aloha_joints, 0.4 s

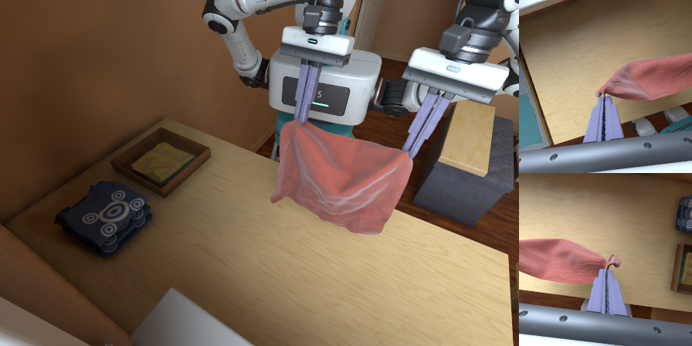R joints 140 2 -90 69 -55 106 -101, 395 23 361, 21 -3 -98, -15 -99 0, 2. L joints 141 45 -96 85 -60 111 -152, 428 249 362, 19 -7 -98, -32 -95 0, 2. Torso joints 207. Base. Camera 899 134 690, -65 -27 -71, -39 92 0
[2.455, 0.778, -1.684, 1.484, -1.041, 1.930, -2.659, 0.02, 2.438, 0.041, -1.571, 1.196, -0.966, 1.853, -1.767, 0.02, 0.207, 0.000, 0.000, 0.000]

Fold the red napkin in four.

[2.456, 0.787, -1.681, 1.492, -1.042, 1.924, -2.658, 0.04, 2.439, 0.038, -1.571, 1.193, -0.966, 1.855, -1.767, 0.04, 0.207, 0.000, 0.000, -0.129]
